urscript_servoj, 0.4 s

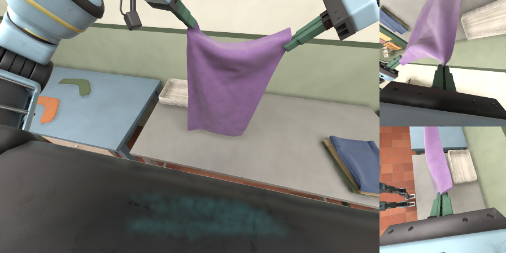R joints 98 36 -47 85 98 -96 -42, 519 -164 499, 20 58 -79, 97 0 25, 2. L joints 104 39 -57 103 84 -77 -154, 514 105 534, 55 -54 -64, 66 75 -7, 3. Torso joints 508. Base. Head 12 52. Camera 98 17 626, 60 13 -79, 21 -98 0
servoj([1.7069, 0.6319, -0.8157, 1.4897, 1.7165, -1.6823, -0.7415]) # right
rq_move(249) # right
servoj([1.8198, 0.6777, -0.9879, 1.8022, 1.4654, -1.3471, -2.6880]) # left
rq_move(247) # left
set_torso([0.508])
set_base([0.000, 0.000, 0.0000])
set_head([0.2083, 0.9077])

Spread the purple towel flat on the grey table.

servoj([1.7062, 0.6337, -0.8149, 1.4932, 1.7162, -1.6811, -0.7404]) # right
rq_move(254) # right
servoj([1.8211, 0.6778, -0.9885, 1.8042, 1.4638, -1.3482, -2.6873]) # left
rq_move(255) # left
set_base([0.016, -0.051, 0.0011])
set_head([0.2056, 0.9077])
